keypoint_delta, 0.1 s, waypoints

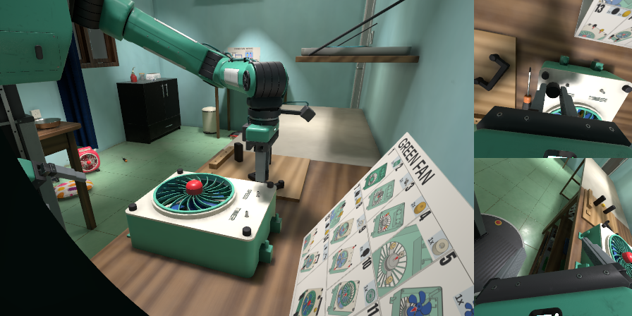R -398 290 523, 36 57 74, 79 -61 9, 110. L 57 261 558, 0 100 0, -34 0 -94, 26. Base. Camera 1153, 0 37 93, 100 1 0

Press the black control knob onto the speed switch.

R500500499501501501500500501 L491501480511500526493500477 B500500500
